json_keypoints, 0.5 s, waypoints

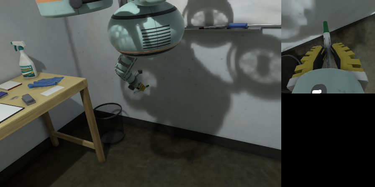R 514 -39 534, 32 -52 -79, -86 -51 -1, 13. Camera -1059 260 1273, 88 -16 -44, -24 -96 -13
{"arm": {"points": [475.3, 23.9, 628.2, 528.1, -30.4, 533.6, 499.5, -47.6, 533.4]}}

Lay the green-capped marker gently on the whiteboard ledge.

{"arm": {"points": [475.0, 24.3, 753.9, 526.6, -30.8, 659.4, 500.4, -46.5, 659.2]}}
